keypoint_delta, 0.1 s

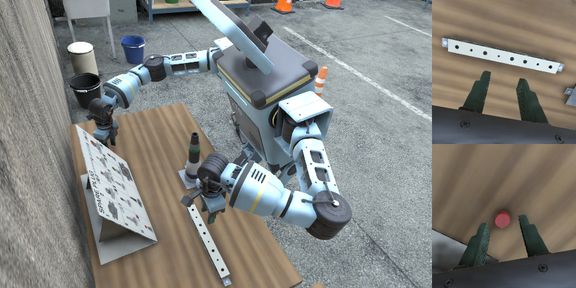R -399 912 940, 0 100 1, 28 -1 96, 42. L 40 774 520, -1 100 0, -43 0 90, 38. Base. Camera 954, 6 67 74, 100 -8 0

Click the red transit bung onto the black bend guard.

R500500500 L501509492500500500500500500 B500500500
